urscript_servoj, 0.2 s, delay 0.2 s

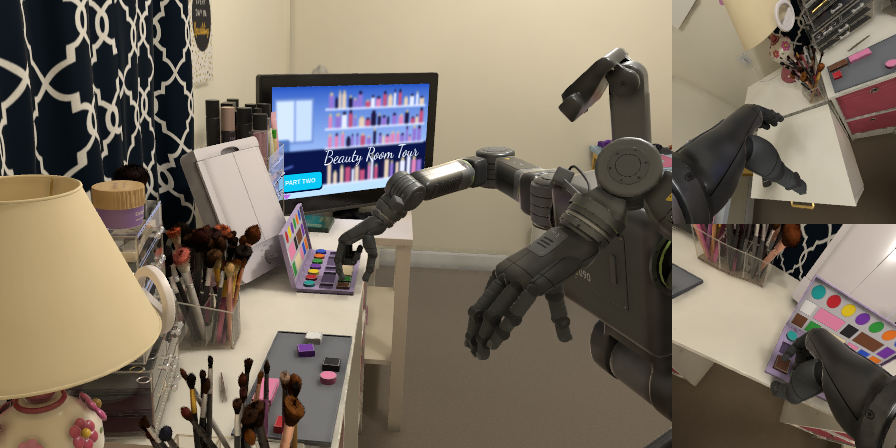R joints 96 99 -87 125 65 -54 59, 442 -414 42, 7 20 -98, 94 -33 0, 22, tips 15 22 124, 14 74 126, 6 43 74, -10 40 66, -21 39 59. L joints 115 74 -65 124 85 -94 48, 444 306 228, 0 0 -100, -100 0 0, 96, tips 15 12 123, 21 -106 124, 4 -106 125, -13 -107 122, -28 -104 102. Torso joints 144. Camera 837 956 568, -24 -93 -28, -97 24 3
servoj([1.6739, 1.7197, -1.5270, 2.1896, 1.1268, -0.9346, 1.0344]) # right
rq_move(196) # right
set_thumb([0.015, 0.022, 0.124]) # right
set_index([0.014, 0.074, 0.126]) # right
set_middle([0.006, 0.043, 0.074]) # right
set_ring([-0.010, 0.040, 0.066]) # right
set_little([-0.021, 0.039, 0.059]) # right
servoj([1.9987, 1.2959, -1.1383, 2.1647, 1.4761, -1.6379, 0.8398]) # left
rq_move(0) # left
set_thumb([0.015, 0.012, 0.123]) # left
set_index([0.021, -0.106, 0.124]) # left
set_middle([0.004, -0.106, 0.125]) # left
set_ring([-0.013, -0.107, 0.122]) # left
set_little([-0.028, -0.104, 0.102]) # left
set_torso([0.144])

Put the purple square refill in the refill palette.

servoj([1.6910, 1.4716, -1.4382, 2.1872, 1.0812, -1.1372, 1.1533]) # right
rq_move(197) # right
set_thumb([0.015, 0.021, 0.124]) # right
set_index([0.014, 0.073, 0.126]) # right
servoj([1.9977, 1.2960, -1.1392, 2.1647, 1.4754, -1.6368, 0.8400]) # left
